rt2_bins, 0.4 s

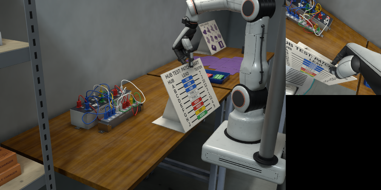R 423 -206 1127, -47 6 -88, 88 -11 -47, 0, tips 22 59 176, 23 79 178, 9 63 91, -14 58 81, -31 59 73. Base. Camera -199 1270 1560, 49 -80 -36, -85 -52 1

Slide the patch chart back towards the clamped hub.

0 129 128 129 128 128 129 255 128 128 128 128 128 128 128 129 127 128 130 127 128 128 128 128 128 128
